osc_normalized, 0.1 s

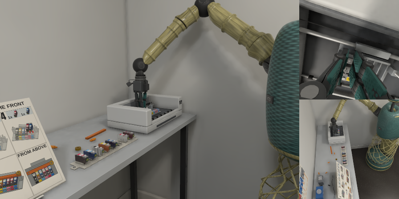R 742 -432 102, 1 1 -100, -44 -90 -1, 14. Base. Camera 574 926 409, 8 -98 -20, -100 -8 -2

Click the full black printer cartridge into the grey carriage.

[0.000, 0.000, 0.003, 0.000, 0.000, 0.000, 0.58, 0.000, 0.000, 0.000]
